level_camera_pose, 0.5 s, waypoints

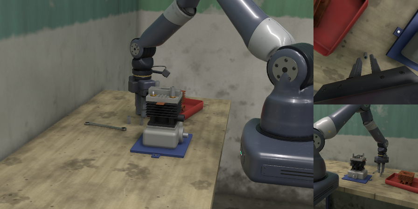R -41 431 1404, 0 100 0, 52 0 -85, 26. Base. Camera 1238, 1 27 96, 100 -3 0
R490608601500600500552500415026 B500500500

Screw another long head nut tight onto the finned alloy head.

R490613601500600500552500415026
